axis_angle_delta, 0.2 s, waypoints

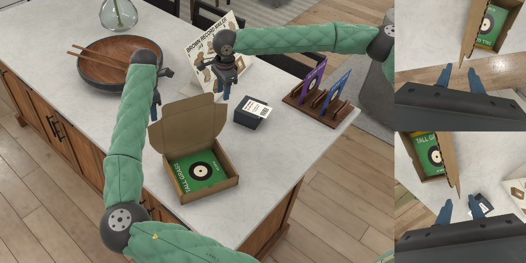R 889 -27 1209, -2 0 -100, 98 -18 -2, 38. L 946 241 1210, -2 0 -100, -98 20 2, 38. Base. Camera 141 614 2049, 56 -39 -73, -58 -82 0

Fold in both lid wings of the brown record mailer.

right position: -0.4 0.2 -2.7; rotation: -0.05 -0.34 -0.94 2.5
left position: -0.3 0.1 -2.7; rotation: -0.08 -1.00 0.00 0.8
base: 0.0 0.0 0.0
